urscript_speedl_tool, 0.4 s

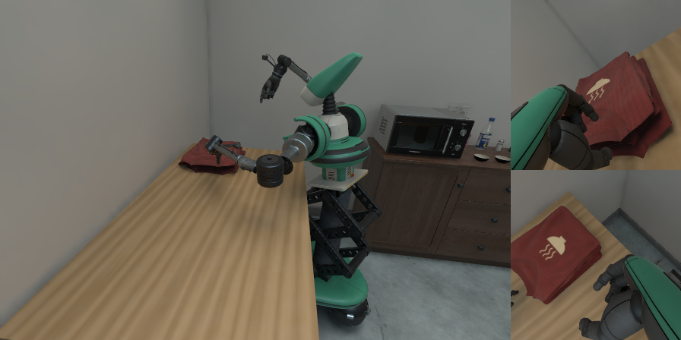R 57 268 1507, -26 73 -63, -33 54 77, 27, tips 15 18 124, 15 76 125, 6 43 74, -10 40 66, -21 39 59. L -163 531 1277, -3 91 41, 12 41 -90, 26, tips 14 -19 124, 15 -76 126, 6 -44 74, -10 -40 66, -21 -39 60. Base. Camera 1434, 2 42 91, 100 -4 0

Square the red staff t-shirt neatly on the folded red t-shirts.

speedl(in_tool([0.000, 0.000, 0.000, 0.00, 0.00, 0.00]), a=5) # right
rq_move(183) # right
set_thumb([0.000, 0.000, 0.000]) # right
set_index([0.000, 0.000, 0.000]) # right
set_middle([0.000, 0.000, 0.000]) # right
set_ring([0.000, 0.000, 0.000]) # right
set_little([0.000, 0.000, 0.000]) # right
speedl(in_tool([-0.004, -0.010, -0.018, 0.00, 0.00, 0.00]), a=5) # left
rq_move(185) # left
set_thumb([0.000, 0.000, 0.000]) # left
set_index([0.000, 0.000, 0.000]) # left
set_middle([0.000, 0.000, 0.000]) # left
set_ring([0.000, 0.000, 0.000]) # left
set_little([0.000, 0.000, 0.000]) # left
set_base([0.000, 0.000, 0.000])
